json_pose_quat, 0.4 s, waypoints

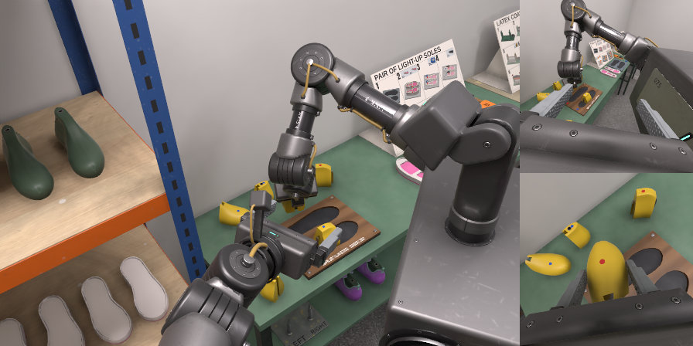R 484 -368 127, 31 -51 -80, -86 -51 0, 66. L 297 42 475, -10 -94 -33, -99 14 -9, 110. Base. Camera 97 551 1019, 36 -69 -62, -91 -41 -8
{"right": {"position": [0.484, -0.368, 0.127], "rotation": [0.156, 0.825, -0.468, 0.275], "gripper": 0.066}, "left": {"position": [0.297, 0.042, 0.475], "rotation": [0.412, 0.518, -0.631, 0.406], "gripper": 0.110}, "base": [0.000, 0.000, 0.000]}

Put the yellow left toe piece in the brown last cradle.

{"right": {"position": [0.460, -0.394, 0.128], "rotation": [0.215, 0.696, -0.645, 0.232], "gripper": 0.054}}
